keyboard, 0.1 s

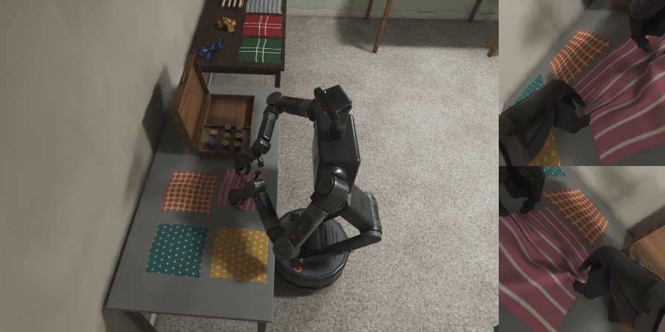R -59 1504 1144, 1 100 0, -99 1 -10, 9, tips 15 29 124, 16 64 125, 6 44 74, -10 40 66, -21 39 60. L -85 1501 955, 1 100 0, 96 -1 -26, 10, tips 15 -29 124, 16 -64 125, 6 -43 74, -10 -40 66, -21 -39 60. Base. Camera 2336, -1 78 62, 100 2 0

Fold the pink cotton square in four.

R> d1 L> a1 r1 x1
